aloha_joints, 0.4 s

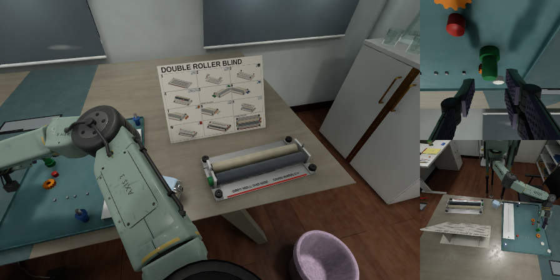R joints -30 98 -108 73 -126 78 -80, 667 601 821, 72 16 -67, -22 98 0, 38. Torso joints 612. Base. Head 2 45. Camera 238 3 1344, 71 2 -70, 3 -100 0
[-0.532, 1.715, -1.893, 1.271, -2.192, 1.364, -1.401, 0.31, 0.612, 0.000, 0.000, 0.000, 0.031, 0.780]

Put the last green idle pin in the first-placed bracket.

[-0.541, 1.678, -1.920, 1.249, -2.221, 1.333, -1.382, 0.31, 0.612, 0.000, 0.000, 0.000, 0.033, 0.781]
